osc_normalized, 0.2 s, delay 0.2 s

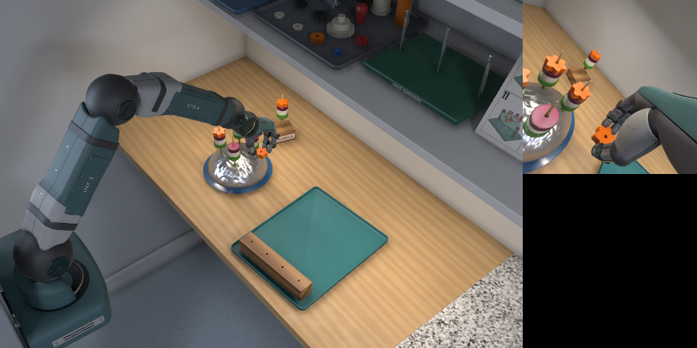R 679 137 163, 2 0 -100, 98 20 2, 27, tips 15 25 125, 21 67 126, 4 67 125. Camera -37 -920 1316, 40 59 -70, 82 -57 -1

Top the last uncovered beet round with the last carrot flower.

[-0.088, 0.157, 0.159, 0.000, 0.001, 0.075, 0.75, 0.000, 0.000, 0.000, 0.000, 0.000, 0.000, 0.000, 0.000, 0.000]
